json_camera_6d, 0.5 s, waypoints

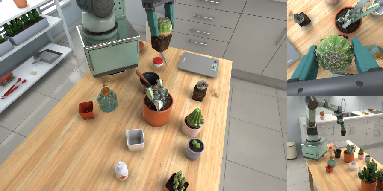R 62 -218 568, 18 79 58, -75 50 -44, 61. Camera 664, 1 -66 -75
{"arm": {"position": [0.062, -0.218, 0.568], "rotation": [0.637, 0.354, -0.685, -0.749, 0.497, -0.439], "gripper": 0.061}}

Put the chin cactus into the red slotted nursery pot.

{"arm": {"position": [-0.006, -0.145, 0.496], "rotation": [0.477, 0.431, -0.766, -0.867, 0.371, -0.332], "gripper": 0.060}}
